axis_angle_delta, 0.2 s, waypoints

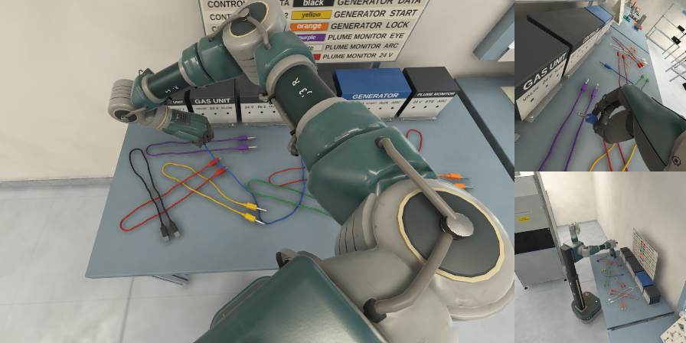R 547 -172 884, 8 -12 -99, -58 -82 6, 2, tips 13 39 123, 25 59 125, 6 52 123, -10 41 57, -21 40 52. Base. Head -37 60. Camera 108 -42 1442, 39 -30 -87, -61 -79 0

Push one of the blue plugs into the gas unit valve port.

position: 0.4 0.5 -1.3; rotation: 0.08 -0.74 0.67 0.5; gripper: 0.0; thumb: 0.6 1.3 -0.5; index: -0.4 -1.3 -0.5; middle: 0.0 -0.1 0.0; ring: 0.0 0.1 -0.1; little: 0.0 0.0 0.0
base: 0.0 0.0 0.0
head: 0.1 0.0
